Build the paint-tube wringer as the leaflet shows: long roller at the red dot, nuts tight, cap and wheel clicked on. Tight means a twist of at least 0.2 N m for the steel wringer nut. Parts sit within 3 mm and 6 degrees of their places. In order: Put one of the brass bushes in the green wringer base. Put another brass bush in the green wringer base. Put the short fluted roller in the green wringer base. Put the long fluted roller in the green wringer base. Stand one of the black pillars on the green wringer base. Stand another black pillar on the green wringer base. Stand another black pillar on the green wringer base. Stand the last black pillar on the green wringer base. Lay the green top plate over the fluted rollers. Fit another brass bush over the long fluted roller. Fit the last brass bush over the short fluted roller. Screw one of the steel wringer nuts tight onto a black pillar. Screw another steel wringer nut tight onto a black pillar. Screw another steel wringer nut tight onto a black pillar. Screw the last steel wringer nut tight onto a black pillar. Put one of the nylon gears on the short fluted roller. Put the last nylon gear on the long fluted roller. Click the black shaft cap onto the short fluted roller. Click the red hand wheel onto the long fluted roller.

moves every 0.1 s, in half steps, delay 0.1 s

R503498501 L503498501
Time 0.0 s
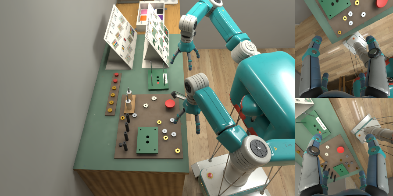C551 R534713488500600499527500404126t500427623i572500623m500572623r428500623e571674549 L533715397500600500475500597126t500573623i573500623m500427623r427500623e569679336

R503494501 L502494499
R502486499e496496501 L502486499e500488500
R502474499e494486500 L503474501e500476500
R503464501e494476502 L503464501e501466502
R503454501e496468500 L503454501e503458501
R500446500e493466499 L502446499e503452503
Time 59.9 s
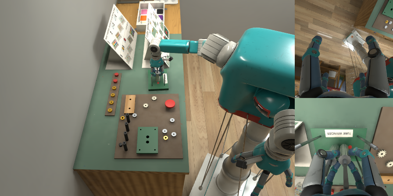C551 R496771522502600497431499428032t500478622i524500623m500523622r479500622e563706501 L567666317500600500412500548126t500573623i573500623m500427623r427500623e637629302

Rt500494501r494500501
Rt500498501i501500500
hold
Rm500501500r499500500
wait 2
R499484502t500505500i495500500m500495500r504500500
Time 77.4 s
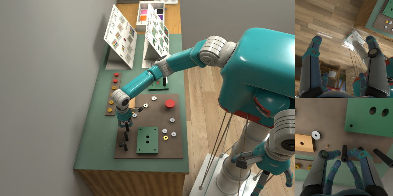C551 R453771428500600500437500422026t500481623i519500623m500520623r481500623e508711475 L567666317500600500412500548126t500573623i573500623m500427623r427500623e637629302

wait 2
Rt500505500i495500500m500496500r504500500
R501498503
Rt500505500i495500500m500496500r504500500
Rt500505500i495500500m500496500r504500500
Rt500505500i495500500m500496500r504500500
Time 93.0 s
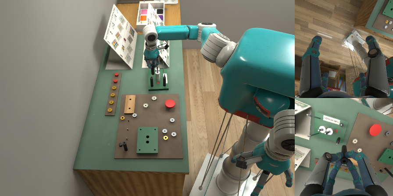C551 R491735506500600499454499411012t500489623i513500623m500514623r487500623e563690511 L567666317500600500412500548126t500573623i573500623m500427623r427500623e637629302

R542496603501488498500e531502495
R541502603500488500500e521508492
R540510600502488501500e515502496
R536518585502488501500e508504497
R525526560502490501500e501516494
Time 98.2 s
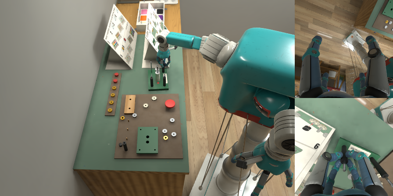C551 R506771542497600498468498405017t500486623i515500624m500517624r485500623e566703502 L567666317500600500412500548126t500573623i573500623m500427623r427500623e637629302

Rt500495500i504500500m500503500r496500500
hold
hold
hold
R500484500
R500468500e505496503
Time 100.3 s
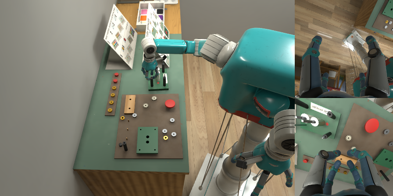C551 R487744490498600500459499409026t500481623i520500623m500520624r480500623e557706502 L567666317500600500412500548126t500573623i573500623m500427623r427500623e637629302

R459498393498506499500e423482504
R461500394e415482498
R461500394499504502500e409476493
R460502396499506502500e405476482
R462502396500506500500e406488465
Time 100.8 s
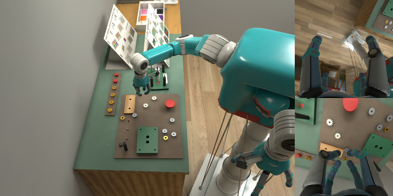C551 R475744458498600500455499411026t500481623i520500623m500520624r480500623e535700502 L567666317500600500412500548126t500573623i573500623m500427623r427500623e637629302

R461504394498506499500e405492454
R460506396498506499500e408492446
R460508396500506500500
R460510396
R461514398499504502500
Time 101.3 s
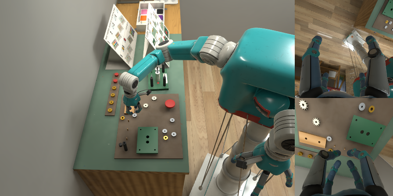C551 R464746429499600500450500413026t500481623i520500623m500520624r480500623e510698489 L567666317500600500412500548126t500573623i573500623m500427623r427500623e637629302

R461518398499506502500
R462524401500506500500
R466530407498506499500
R476536429
R483538455499502502500
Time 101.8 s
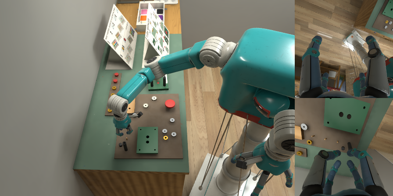C551 R455752405500600500446500416026t500481623i520500623m500520624r480500623e496704464 L567666317500600500412500548126t500573623i573500623m500427623r427500623e637629302

R492532479500502500500
R498522495
R502512501
hold
hold
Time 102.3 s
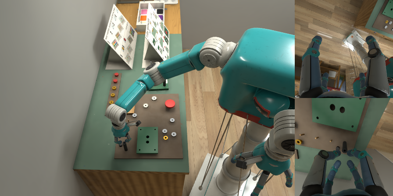C551 R452760398500600500445500417026t500481623i520500623m500520624r480500623e495707457 L567666317500600500412500548126t500573623i573500623m500427623r427500623e637629302

hold
hold
R500508500
R500522500
R500534500
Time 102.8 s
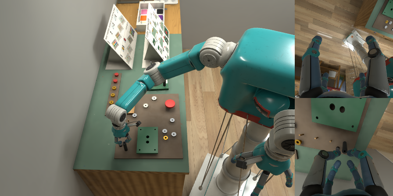C551 R452761398500600500445500417026t500481623i520500623m500520624r480500623e495707457 L567666317500600500412500548126t500573623i573500623m500427623r427500623e637629302

R500540500
R500538500
R500526500
R502514501
R502508501
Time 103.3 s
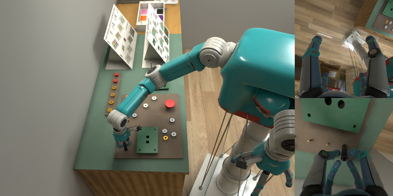C551 R452770398500600500445500417026t500481623i520500623m500520624r480500623e497710455 L567666317500600500412500548126t500573623i573500623m500427623r427500623e637629302

hold
hold
hold
Rt500505500i495500500m500494500r504500501
hold
Rt500505500i494500500m500494500r505500500
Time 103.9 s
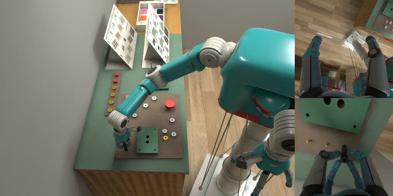C551 R452772398500600500445500417022t500483623i518500624m500518624r482500623e497711454 L567666317500600500412500548126t500573623i573500623m500427623r427500623e637629302

Rt500505500i494500500m500493500r506500500
Rt500505500i494500500m500493500r506500500
Rt500500499i499500500m500498499r506500500
Rt500503498i494500497m500493496r505500497
Rt500507496i489500494m500488493r510500494
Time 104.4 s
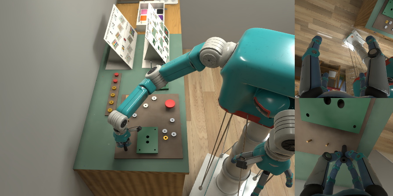C551 R452772398500600500445500417014t500486624i514500625m500514625r487500625e497711454 L567666317500600500412500548126t500573623i573500623m500427623r427500623e637629302

Rt500511495i484500491m500484491r513500491
Rm500485492
R501494503r513500493
R499486502
R499472502
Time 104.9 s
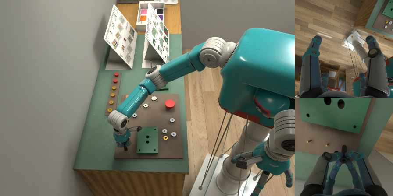C551 R452772398500600500445500417012t500487623i513500623m500513624r487500623e497711455 L567666317500600500412500548126t500573623i573500623m500427623r427500623e637629302

R500454500
R505440513500502500500
R508434535500508500500
R514440560500510500500
R520446580500512500500
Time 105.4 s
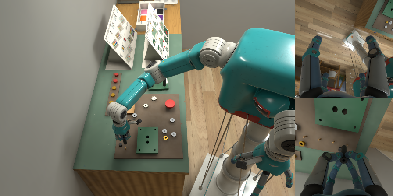C551 R453758403500600500442500419012t500487623i513500623m500513624r487500623e496707460 L567666317500600500412500548126t500573623i573500623m500427623r427500623e637629302

R523454592500512500500e533484581
R524460599500512500500
R524464601500512500500
R525466602501512498500
R525470602501512498500
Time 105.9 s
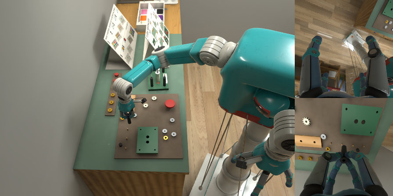C551 R459747428499600500433499425012t500487623i513500623m500513624r487500623e505701481 L567666317500600500412500548126t500573623i573500623m500427623r427500623e637629302

R525472604500512500500
R525474604500510500500
R525476604500512500500
R524476606501512498500
R526478607501510498500
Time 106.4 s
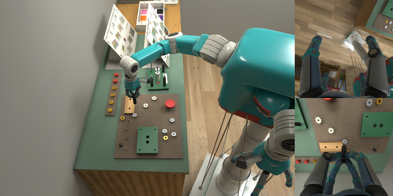C551 R466741456499600499425499433012t500487623i513500623m500513624r487500623e521695499 L567666317500600500412500548126t500573623i573500623m500427623r427500623e637629302

R526480607500510500500
R526482607500512500500
R524482606500512500500e561484526
R524484606500512500500
R524486606503512499500
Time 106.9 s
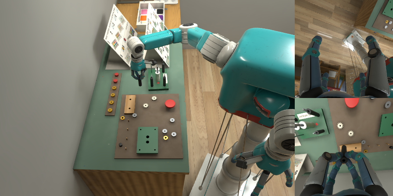C551 R472736482500600499420499441012t500487623i513500623m500513624r487500623e539689510 L567666317500600500412500548126t500573623i573500623m500427623r427500623e637629302

R524486606503512499500
R526488607500512500500e540504503
R526492607500512500500e536512499
R526496605500512500500
R524496606502512501500e518496504
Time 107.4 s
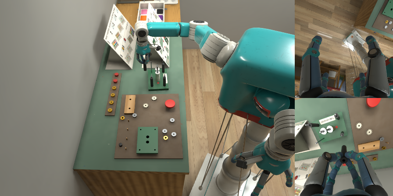C551 R478734510500600499413500450012t500487623i513500623m500513624r487500623e550687512 L567666317500600500412500548126t500573623i573500623m500427623r427500623e637629302

R524502606502512501500e507506499
R524510601500514500500e501504498
R520520586500512500500
R515528562503510499500
R509528533503506499500
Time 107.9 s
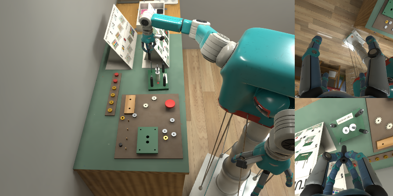C551 R485737539500600499408499461012t500487623i513500623m500513624r487500623e553686513 L567666317500600500412500548126t500573623i573500623m500427623r427500623e637629302

R503524512
R500516504500502500500
R500506500e496514494
Re497516492
hold
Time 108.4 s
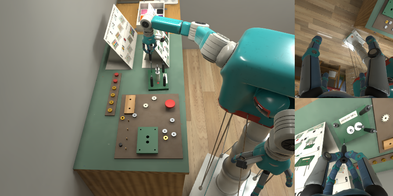C551 R486742541500600500407500463012t500487623i513500623m500513624r487500623e551688512 L567666317500600500412500548126t500573623i573500623m500427623r427500623e637629302

Re500510496
Ri485499492m501486493r512499494
Ri485499492m501486493r512499494
Ri485499492m501486493r512499494
Ri486499492m501486493r512499494
R500500500i486499492m501486493r512499494
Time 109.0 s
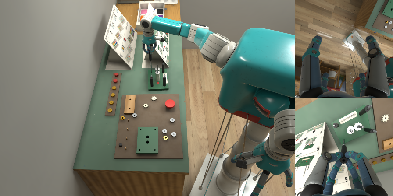C551 R486742541500600500407500463012t500487623i513500623m500513624r487500623e551690511 L567666317500600500412500548126t500573623i573500623m500427623r427500623e637629302

R501502498i486499492m501486493r512499494
R503506499i486499492m501486492r512499493
R503512499i486499493m501486493r512499494
R503514499i486499493m501486493r512499494
R500512500i486499492m501486493r512499494
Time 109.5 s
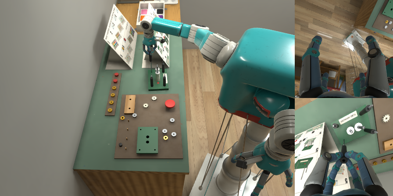C551 R486744541500600500407500463012t500487623i513500623m500513624r487500623e551691510 L567666317500600500412500548126t500573623i573500623m500427623r427500623e637629302

R500508500i485499492m501486493r512499494
R500504500i485499492m501486493r512499494
R500502500i486499492m501486493r512499494
Ri486499492m502486493r512499494
Ri486499492m502486493r512499494
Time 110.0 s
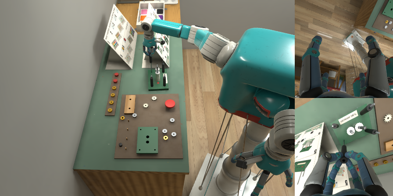C551 R486746541500600500407500464012t500487623i512500623m500513624r487500623e551692510 L567666317500600500412500548126t500573623i573500623m500427623r427500623e637629302

R500498500i486499493m502486493r512499494
Ri486499493m502486493r512499494
R500502500i486499493m502486493r512499494
R500512500t500510495i485499492m502486493r512499494
R500526500i485499492m502486493r512499494
R500538500i485499492m502486493r512499494
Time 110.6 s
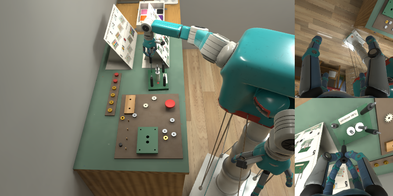C551 R486748541500600500407500463012t500488623i513500623m500513624r487500623e551693510 L567666317500600500412500548126t500573623i573500623m500427623r427500623e637629302

R502552501i485499492m502486492r512499494
R500566500i485499492m502486492r512499494
R500570500i485499492m502486492r512499494
R500560500i485499492m502486493r512499494
R498542499i485499492m502486493r512499494
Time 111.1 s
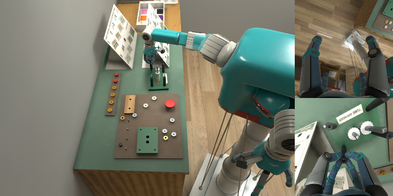C551 R486763541500600500407500464012t500487623i512500623m500512623r487500623e548698506 L567666317500600500412500548126t500573623i573500623m500427623r427500623e637629302

R498526499i485499492m502486493r512499494
R498516499i485499492m502486493r512499494
R498508499i485499492m502486493r512499494
R498502499i485499492m502486493r512499494
Ri485499492m502486493r512499494
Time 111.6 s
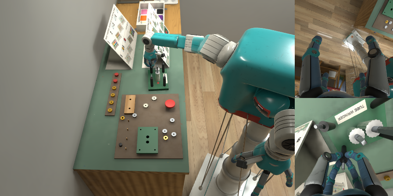C551 R486770541500600500407500464012t500487623i512500623m500512623r487500623e546701504 L568666317500600500412500548126t500573623i573500623m500427623r427500623e637629302

Ri485499492m502486493r512499494
Ri485499492m502486493r512499494
Ri485499492m502487493r512499494
Rt500505497i492499496m501493497r506499497
Rt500499500i499500500m500499500r501500500
Rt500499500i501500500m500501500r499500500
Rt500498500i503500500m500503500r497500500
R500500500t500497500i504500500m500504500r496500500
Rt500495500i506500500m500507500r494500500
Rt500495500m500505500r496500500
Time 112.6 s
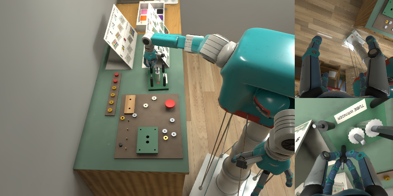C551 R486771541500600500407500464019t500483624i516500624m500516624r484500623e546701504 L567666317500600500412500548126t500573623i573500623m500427623r427500623e637629302

Rt500497500
hold
Rt500501500
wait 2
R500486500t500492500i507500500m500508500r492500500
R500470500t500484500i516500500m500516500r484500500
